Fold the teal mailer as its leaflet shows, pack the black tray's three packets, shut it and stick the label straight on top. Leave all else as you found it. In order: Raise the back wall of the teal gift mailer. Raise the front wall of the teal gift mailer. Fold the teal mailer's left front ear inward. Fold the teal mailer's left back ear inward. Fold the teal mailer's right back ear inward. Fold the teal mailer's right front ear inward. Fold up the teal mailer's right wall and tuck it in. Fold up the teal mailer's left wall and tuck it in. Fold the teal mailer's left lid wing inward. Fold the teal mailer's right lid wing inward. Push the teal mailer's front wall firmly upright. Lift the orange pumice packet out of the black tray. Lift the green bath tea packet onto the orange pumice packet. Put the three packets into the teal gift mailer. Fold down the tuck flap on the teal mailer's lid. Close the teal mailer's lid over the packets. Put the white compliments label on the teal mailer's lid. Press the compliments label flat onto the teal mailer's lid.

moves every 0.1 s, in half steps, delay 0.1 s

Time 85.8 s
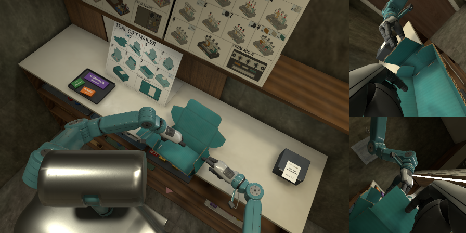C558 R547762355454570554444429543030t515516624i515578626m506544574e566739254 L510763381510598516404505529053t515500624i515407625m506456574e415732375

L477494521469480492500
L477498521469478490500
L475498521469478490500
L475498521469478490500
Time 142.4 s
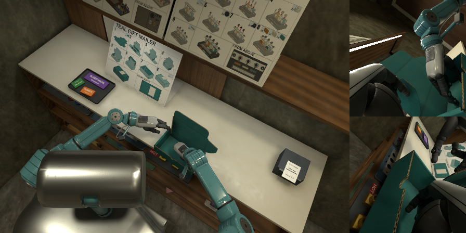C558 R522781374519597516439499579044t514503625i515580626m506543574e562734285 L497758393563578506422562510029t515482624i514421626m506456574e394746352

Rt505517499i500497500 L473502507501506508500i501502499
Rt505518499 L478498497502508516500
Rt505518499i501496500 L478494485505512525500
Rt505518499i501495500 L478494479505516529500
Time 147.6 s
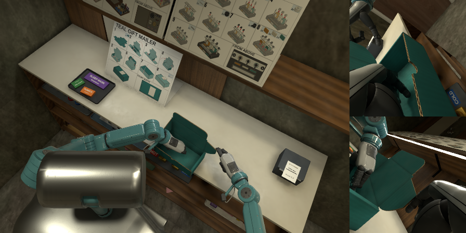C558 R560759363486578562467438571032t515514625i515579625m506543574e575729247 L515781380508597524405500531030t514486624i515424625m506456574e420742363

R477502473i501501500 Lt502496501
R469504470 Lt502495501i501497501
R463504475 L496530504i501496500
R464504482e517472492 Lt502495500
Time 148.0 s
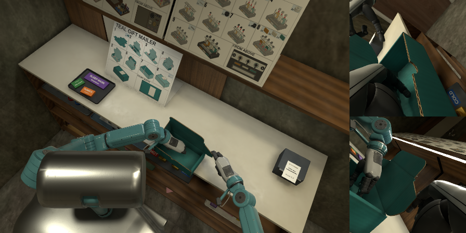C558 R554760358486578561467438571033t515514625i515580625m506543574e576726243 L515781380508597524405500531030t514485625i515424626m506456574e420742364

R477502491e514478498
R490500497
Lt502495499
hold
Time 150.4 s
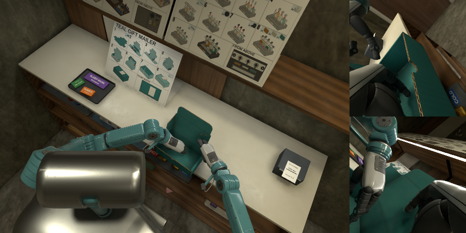C558 R541759373486578561466438571032t515514625i516579626m506543574e571734257 L514781380508597524405500532029t515484625i515422626m506456574e420742364

R500500466 Li500496500
R501502460498500500500i499501499
R509504459
R517504462i500499500 Lt504493500
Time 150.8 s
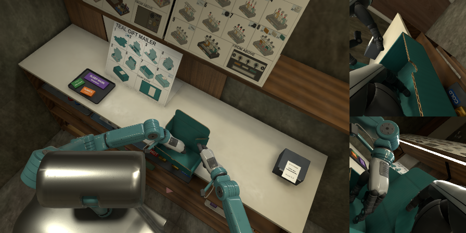C558 R540758366486578561466438571034t515514625i515583626m506543574e571734250 L514781380508597524405500532029t515484625i515422625m506456574e420742364

R522506466i500499500
R523506475498498500500i501498500 Li500497500
R519502478492496497500
R507498479487492492500
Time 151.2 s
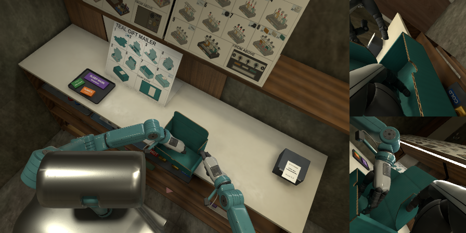C558 R544759358486578561466439571033t515514625i515581625m506543574e576728243 L514781380508597524405500532029t515484625i515422625m506456574e420742364

R491494475479486489500i500499500
R485492472475484487500
R490496481481490490500 Li500497501
R497500494 Lt504493499
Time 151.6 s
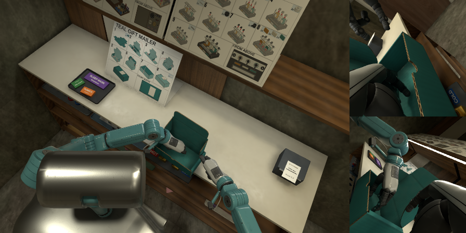C558 R543758352488586549456451575033t515514625i515580625m506543574e579723242 L514781380508597524405500531029t515484625i515422625m506456574e420742364

hold
hold
hold
Li500497500
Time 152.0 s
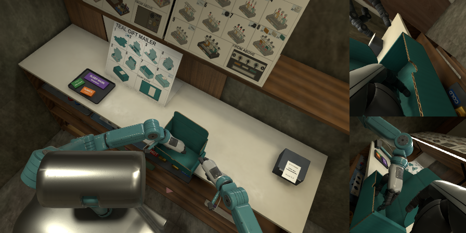C558 R542757350489588546454455576033t515514625i515580625m506543574e579722243 L514781380509597524405501532030t515484624i515423626m506456574e420742364

hold
R504504504 Lt504492500
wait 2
R502502502
hold
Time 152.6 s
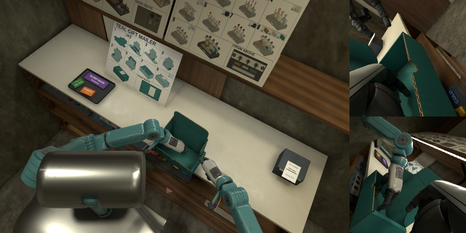C558 R542758351489588546454455576033t515514625i515580625m506543574e579722243 L514781380508597524405500532030t515484624i515422625m506456574e420742364

R506502499 L498528502t504495500i500495501
R526496481488506501500 L498516502t504496500i500494500
R551490458476514499500 L496500500
R565486445468520498500 L496480498t504498500i500494500
R568486440468520496500 L495458491
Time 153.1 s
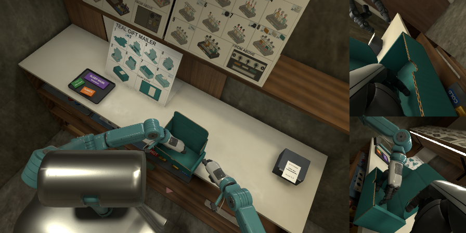C558 R547757346491592539457461582033t515514625i515580625m506543574e581718239 L514781380508597523405500532030t516482624i515419625m506456574e420742364

R565484441468520496500 L489430487t498504500i500502500
R565486441468520498500 L486416480500502500500t497505500i500503500
R563488447470518498500 L482426466500512500500t497505500i500503500
R556490452472516497500 L474452447500522500500t498503500
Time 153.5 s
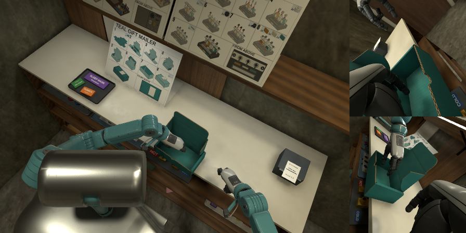C558 R562754333497598518470482594033t515514625i515580625m506543574e585706232 L512768377508597523405500532031t517484624i515418625m506456574e419740367

R536494470482510498500 L472474434500530500500i500501500
R514498488492504499500 L470492428502534500500
L477518441502530500500
L485540458500524500500
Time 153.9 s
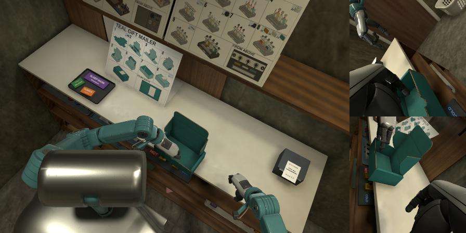C558 R569752325499600505477495597033t515514625i515580625m506543574e585700229 L507761365513597522413500550033t515486624i515419625m506456574e415739368

R500502500 L494554481
L500560496
L504552504
L507536509
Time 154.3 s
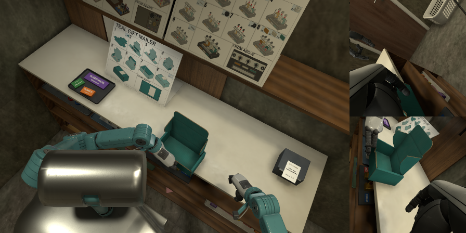C558 R569752325499600504477496597033t515514625i515580625m506543574e585700229 L505771359515597521419500559033t515486624i515420625m506456574e411742365

R500500500 L514522518
L519514526
R502500498 L522508533
R502500498498502500500 L524502535500498500500
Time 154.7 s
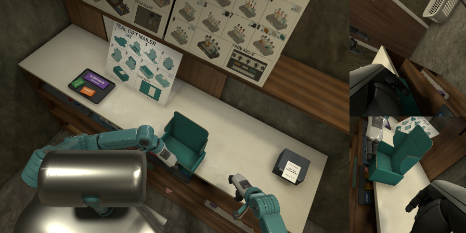C558 R569752325499600504477496597033t515514625i515580625m506543574e585700229 L508776362515597521419500559033t515486624i515420625m506456574e413742364

L526500535500496500500m500500501
L526500535500494500500
L526500537
L526500537500496500500
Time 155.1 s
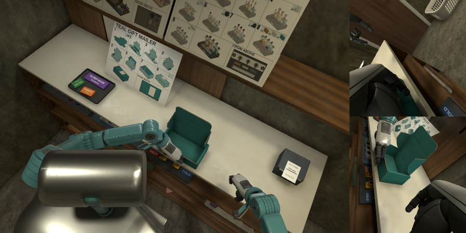C558 R570752325499600503478497597033t515514625i515580625m506543574e585700229 L513777370514597521418500557033t515486624i515420625m506456574e418740366

L526500537
L525500531500496498500
R502500500 L516498522500496498500
L505494507
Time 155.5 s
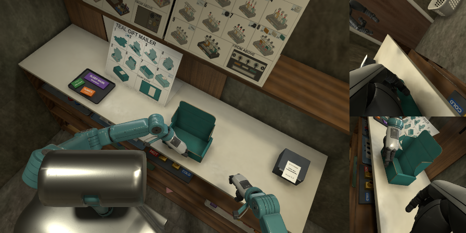C558 R570752325499600503478496597033t515514625i515580625m506543574e585700229 L518777377514597521416500555033t515486624i515420625m506456575e424738368

L493490489
R500500498 L485486476
L486490478
hold
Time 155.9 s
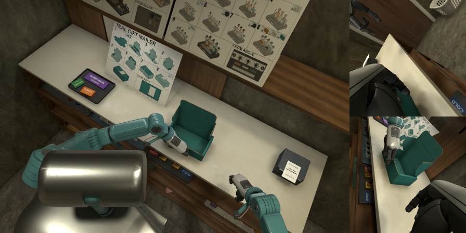C558 R570752325499600503478496597033t515514625i515580625m506543574e585700229 L517775376514597521416501554033t515486624i515420625m506456575e423738368

L498502498
hold
hold
hold
hold
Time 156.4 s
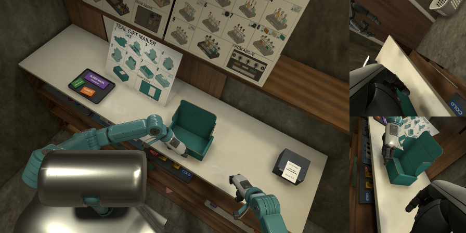C558 R570752325499600503478496597033t515514625i515580625m506543574e585700229 L517774375514597521416501554033t515486624i515420625m506456575e422739368

R498498498 L498498500
hold
hold
hold
L498460500500498500500t500502500i500499500
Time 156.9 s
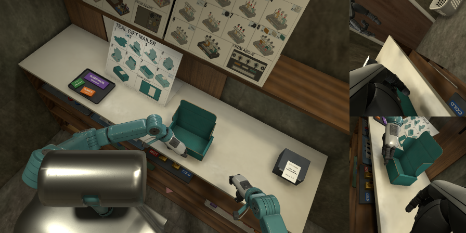C558 R570752324499600504478496597033t515514625i515580625m506543574e585699229 L516774375514597521416501554033t515486624i515420625m506456575e422738368

L490422503500494500500t500508500i500493500e500484516
L464424514496486502500t500513500i500487500e478486516
L435452524492476501500t500512500i500488500
L414472532488468501500t500508500
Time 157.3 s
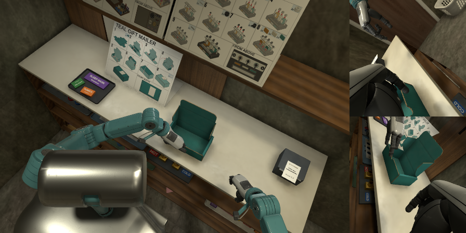C558 R570752324499600504478496597033t515514625i515580625m506543574e585699229 L511761376512597521412501548047t515495625i515410626m506456575e420736370

L405482535488466501500
L403486537486464500500
L401486537486464500500
L401486537488464503500
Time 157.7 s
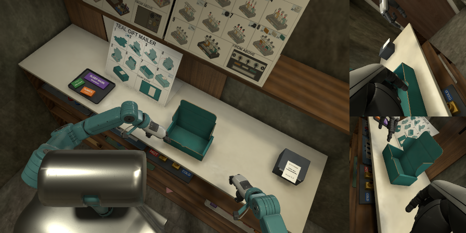C558 R570752324499600504478496597033t515514625i515580625m506543574e585699229 L491757384508599514403505524055t515501625i515406626m506456575e402735370

L401488537488464503500
L401488537488464501500e412474477
L401486539488464501500e414470474
L401486539488464503500
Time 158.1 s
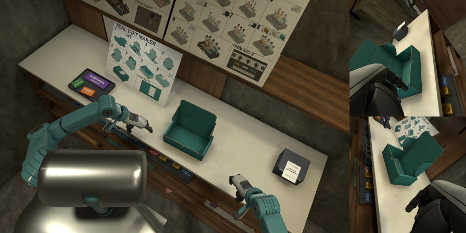C558 R570752324499600504478496597033t515514625i515580625m506543574e585699229 L470754391505600507400505498055t515501625i515406626m506456575e383731367

L407486535488466503500
L441492521492478501500
L477498507
hold
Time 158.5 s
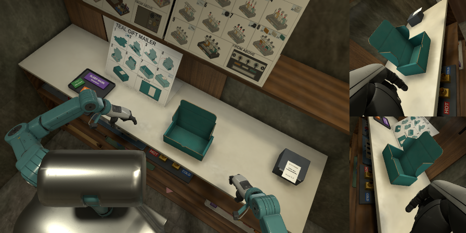C558 R570752324499600504478496597033t515514625i515580625m506543574e585699229 L455752396504600500403504478055t515501625i515406626m506456575e368723362

hold
hold
B500502500
B501510500
B503521500
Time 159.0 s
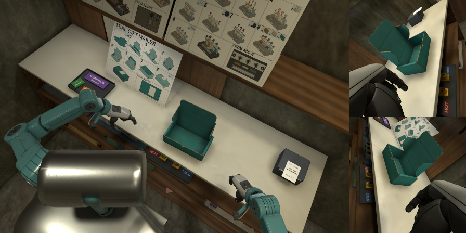C558 R570752325499600503478496597033t515514625i515580625m506543574e585699229 L455752397503600501403503478055t515501625i515406626m506456575e367723362

B505531500
L498502504 B506541500
B507549499
B508555499
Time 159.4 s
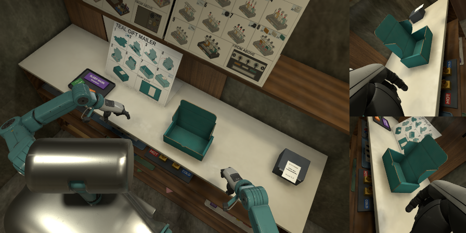C558 R560752333499600504478496597033t515514625i515580625m506543574e575699237 L445752405503600501403503478055t515501625i515406626m506456575e358723370

B509560499
B509564500
B509565500
B509565499
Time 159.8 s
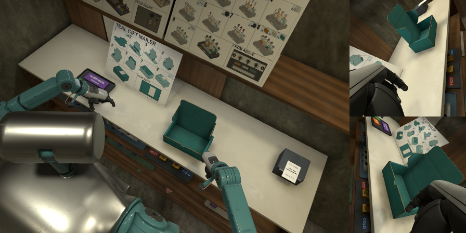C558 R540752350499600503478496597033t515514625i515580625m506543574e555699254 L425752422503600501402503478055t515501625i515406626m506456575e338723388

B509563499
B509559499
B508553500
B506546500
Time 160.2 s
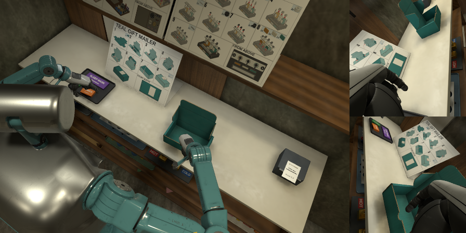C558 R518752368499600503478497598033t515514625i515580625m506543574e533699272 L404752441504600501402504478055t515501625i515406626m506456575e317723406

B505537500
B504528499
B503518499
hold
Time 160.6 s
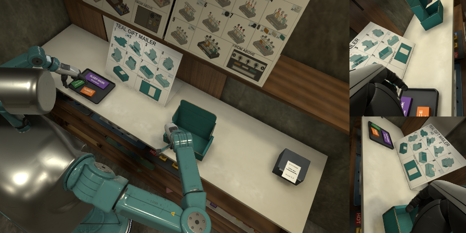C558 R505752379499600503478497598033t515514625i515580625m506543574e520699283 L390752452504600500402504478055t515501625i515406625m506456575e303723417

hold
hold
hold
hold
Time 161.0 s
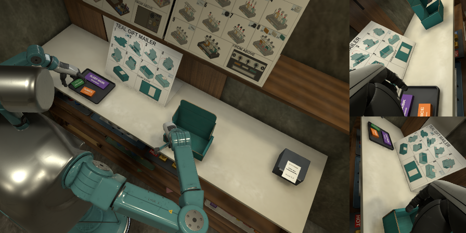C558 R504752380499600504478496598033t515514625i515580625m506543574e519699284 L390752453503600501402503479055t515501625i515406626m506456575e302723419

hold
hold
L505506507500514500500
L511514513500528502500
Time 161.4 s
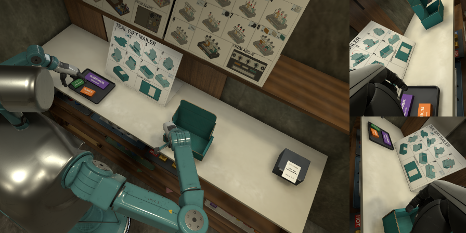C558 R504752380499600503478496598033t515514625i515580625m506543574e519699284 L390752453503600501402503478055t515501625i515406626m506456575e302723419

L516516518500534502500
L516516516500534502500
L514516516500534502500
L514516516502534502500
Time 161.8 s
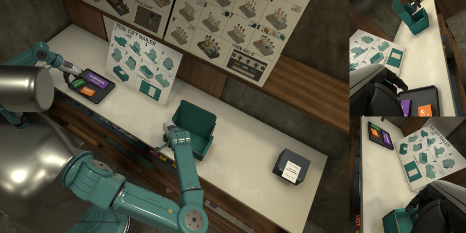C558 R504752380499600503478497598033t515514625i515580625m506543574e519699284 L392755456502600500400502500055t515501625i515406626m506456575e308724423

L514516518502534500500
L514516516500534500500
L514518516500534502500
L512524516502532502500
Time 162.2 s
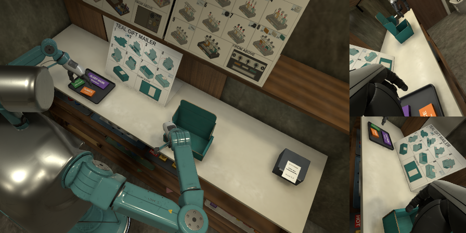C558 R504752380499600503478496598033t515514625i515580625m506543574e519699284 L395759459502600500403502525055t515501625i515406626m506456575e316726428

L509542511502524502500
L505554507500514502500
L502540502
hold
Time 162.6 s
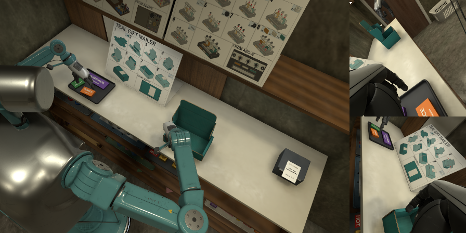C558 R504752380499600503478496598033t515514625i515580625m506543574e519699284 L397767462500600500409500542055t515501625i515406625m506456575e323727430

hold
hold
L494512501i500499500
L490526503500502500500
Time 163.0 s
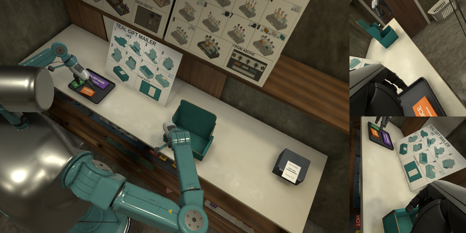C558 R504752380499600503478496598033t515514625i515580625m506543574e519699284 L397769462500600500409500542055t515501625i515406625m506456575e324728430

L490534503
L494534501
L498530500
L500528498
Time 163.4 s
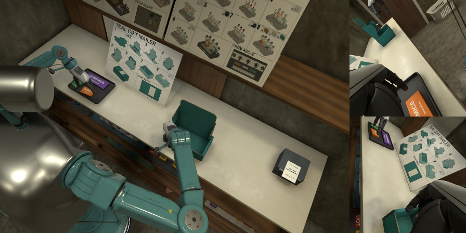C558 R504752380499600503478496598033t515514625i515580625m506543574e519699284 L395775462500600500410500543055t515501625i515405625m506456575e323729428

L500526498
L500524500
L500514500
L500506500
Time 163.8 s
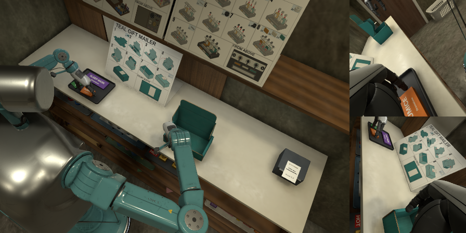C558 R504752380499600503478496598033t515514625i515580625m506543574e519699284 L395780462500600500410500543055t515501625i515405625m506456575e324731427

hold
hold
L500500502t500495500i500505500
L500498502t500489500i500511500
Lt500489500i500512500
